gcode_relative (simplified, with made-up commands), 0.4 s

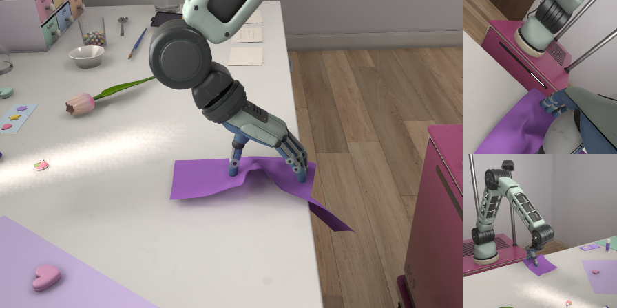R 724 100 751, -2 3 -100, -100 0 2, 81, tips 13 -8 103, 18 89 104, 4 89 106, -11 90 103, -24 88 85. Camera 732 734 1182, 6 -84 -54, -100 -4 -4

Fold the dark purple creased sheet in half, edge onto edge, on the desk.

G91 G1 X-27.3 Y-0.5 Z-0.9 A0.0 B0.0 C0.0 S80.1
